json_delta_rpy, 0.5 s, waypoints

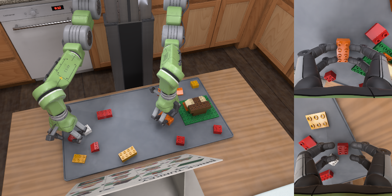R 540 -336 36, 0 0 -100, -43 -90 0, 35, tips 18 -25 131, 18 25 131, -18 25 131, -18 -25 131. L 514 58 18, 0 0 -100, -58 82 0, 26, tips 18 21 130, 18 -21 130, -18 -21 130, -18 21 130. Base. Camera 1042 -136 806, -63 13 -76, 20 98 0

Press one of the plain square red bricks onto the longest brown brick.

{"right": {"position": {"x": 0.0, "y": 0.1, "z": 0.0}, "thumb": {"thumb_x": 0.0, "thumb_y": 0.1, "thumb_z": 0.0}, "index": {"index_x": 0.0, "index_y": 0.1, "index_z": -0.1}, "middle": {"middle_x": 0.0, "middle_y": 0.1, "middle_z": -0.1}, "ring": {"ring_x": 0.0, "ring_y": -0.1, "ring_z": -0.1}}, "left": {"position": {"x": -0.3, "y": 6.1, "z": 31.0}, "rotation": {"roll": 0.0, "pitch": 0.1, "yaw": 2.5}, "grip": 0.08, "thumb": {"thumb_x": 0.0, "thumb_y": -6.0, "thumb_z": -2.9}, "index": {"index_x": 0.0, "index_y": 9.0, "index_z": -3.9}, "middle": {"middle_x": 0.0, "middle_y": 10.1, "middle_z": -4.0}, "ring": {"ring_x": 0.0, "ring_y": -10.0, "ring_z": -3.9}}, "base": {"forward": 0.2, "left": 0.1, "turn_left": 0.0}}
